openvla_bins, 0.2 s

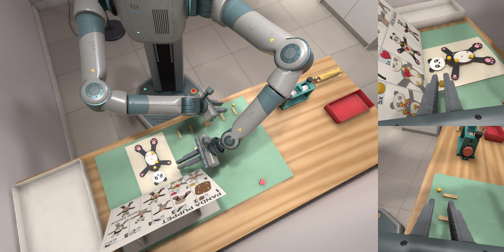R 162 -91 1054, 64 -5 77, 47 81 -34, 30. L -37 164 932, -77 45 45, -30 -88 37, 13. Base. Camera 1005, 1 -39 -92

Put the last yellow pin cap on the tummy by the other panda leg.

152 116 142 129 125 124 59 89 129 134 128 139 154 1 128 128 128
